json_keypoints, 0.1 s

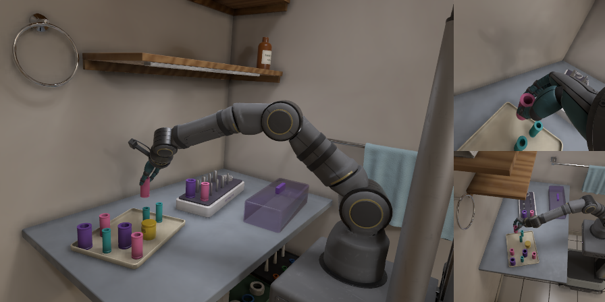R 672 136 142, 45 25 -86, 48 -87 0, 22, tips 12 20 104, 17 53 106, 3 56 105. Base. Camera -79 692 466, 60 -77 -23, -78 -62 6
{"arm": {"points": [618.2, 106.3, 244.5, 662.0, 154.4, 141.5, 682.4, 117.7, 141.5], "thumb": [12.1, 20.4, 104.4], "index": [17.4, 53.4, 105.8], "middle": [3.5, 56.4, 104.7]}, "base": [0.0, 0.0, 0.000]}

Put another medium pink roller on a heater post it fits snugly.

{"arm": {"points": [616.5, 44.0, 268.1, 667.7, 80.9, 165.1, 678.6, 55.9, 165.1], "thumb": [13.3, 32.5, 101.7], "index": [16.9, 43.7, 103.0], "middle": [3.6, 53.8, 103.7]}, "base": [0.0, 0.1, 0.000]}
